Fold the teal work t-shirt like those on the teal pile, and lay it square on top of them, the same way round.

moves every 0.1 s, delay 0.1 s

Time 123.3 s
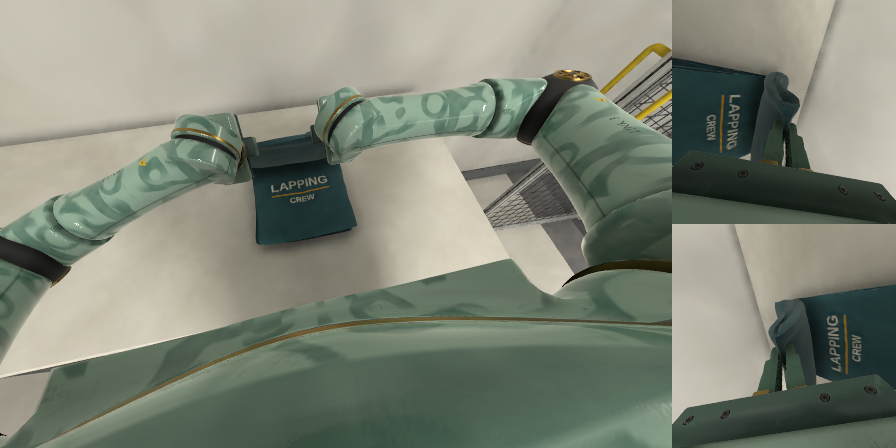C564 R498595349483569571516573433007e579557319 L453595338484568571484427566006e398575268

hold
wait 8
R501503497501500501500 L500502497500500501500
R501506494 L501505495
R503510490501500501500 L503510491
R504513487 L504513487
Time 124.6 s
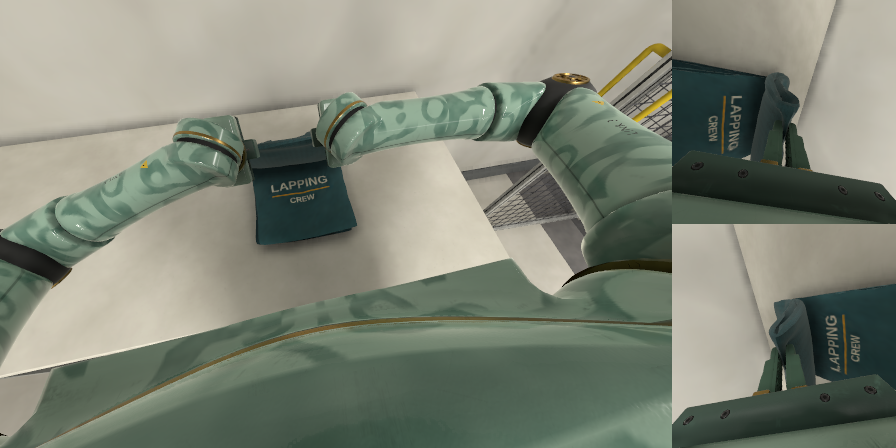C564 R499596348483568571516573434007e580559318 L453597337483568571485427566006e398577267

R505517484 L505517484501500501500
R505519482501501500500e502511496 L505519482
R506521481 L506521481501500500500
R506521481501500500500 L506520481
R506521482 L505521481
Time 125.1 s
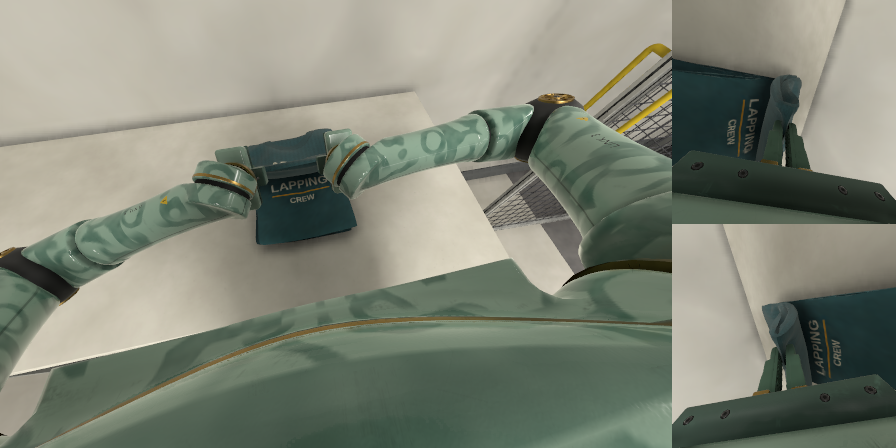C564 R501607339483567572515574435007e581566315 L456608328483567572485426566006e399583261

R505521482501500500500 L505521482501500501500e500509490
R505522482 L504522483e500509491
R504523484501500501500 L504523484e501510490
R504524484 L504523484501500500500e501510489
R505523484501500500500 L504523484e501509489
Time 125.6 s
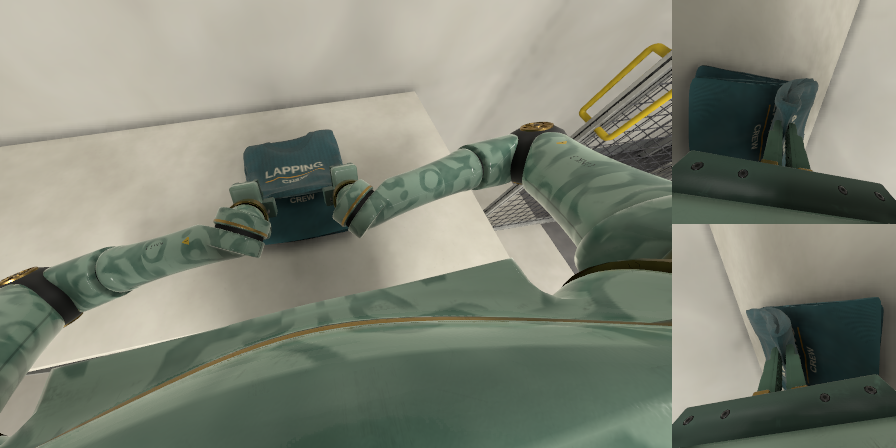C564 R504619330482566573515575436007e582575311 L458620319483566573485425565006e399589255

R505523484 L504523484e501508490
R504523485501500500500 L504523485501500501500e502508491
R503521487 L503521487
R502518489501500501500 L502518489501500500500
R501513492 L502513492501500500500
